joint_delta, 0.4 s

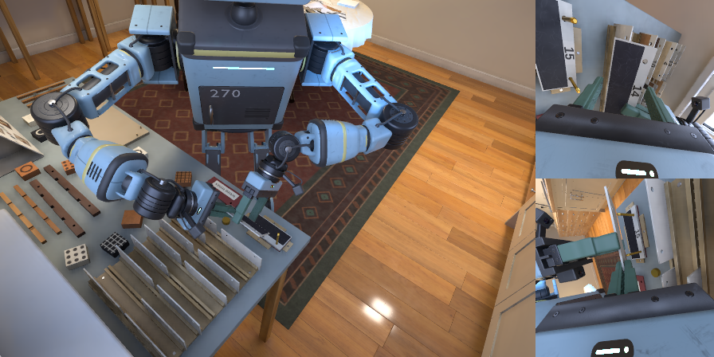R joints 105 39 -94 91 -46 57 -2, 484 -55 117, -26 75 -60, 44 -46 -77, 2. L joints 104 29 -92 115 49 -58 -41, 501 -13 113, 45 -46 -76, 53 -55 65, 73. Torso joints 422. Base. Camera 993 -70 767, -69 14 -71, 12 99 8

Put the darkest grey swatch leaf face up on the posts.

R500500500500500500500498 L500500500500500500500480
